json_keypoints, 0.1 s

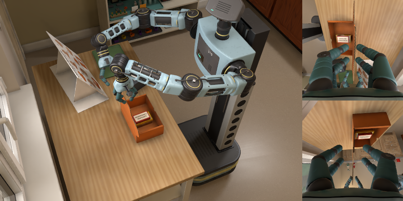R 570 -142 196, -5 71 -70, -100 -1 7, 46, tips 18 -31 131, 19 31 131, -19 31 131, -19 -31 131. L 571 65 296, -8 0 -100, 100 2 -8, 16, tips 19 16 131, 19 -16 131, -19 -16 131, -19 15 131. Base. Camera 868 1011 1477, -26 -58 -77, -92 39 1
{"right": {"points": [576.1, -227.0, 280.9, 602.6, -141.7, 194.2, 536.6, -142.2, 198.7], "thumb": [18.5, -30.9, 131.0], "index": [18.6, 31.4, 131.0], "middle": [-18.6, 31.4, 131.2], "ring": [-18.6, -31.4, 131.1]}, "left": {"points": [581.0, 65.1, 415.6, 589.0, 64.9, 294.5, 552.9, 64.3, 297.5], "thumb": [18.9, 15.9, 130.9], "index": [18.6, -16.5, 130.7], "middle": [-18.6, -15.7, 130.9], "ring": [-18.6, 15.1, 131.0]}, "base": [0.0, 0.0, 0.000]}

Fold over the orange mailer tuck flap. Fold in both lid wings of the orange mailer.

{"right": {"points": [567.2, -213.7, 267.4, 593.7, -129.6, 181.2, 536.7, -128.1, 184.0], "thumb": [18.5, -25.9, 131.0], "index": [18.6, 26.4, 131.0], "middle": [-18.6, 26.4, 131.2], "ring": [-18.6, -26.4, 131.1]}, "left": {"points": [579.0, 63.8, 396.1, 583.2, 63.7, 275.4, 554.4, 63.5, 277.8], "thumb": [18.9, 12.0, 130.9], "index": [18.6, -12.5, 130.7], "middle": [-18.6, -11.7, 130.9], "ring": [-18.6, 10.1, 131.0]}, "base": [0.0, 0.1, 0.000]}
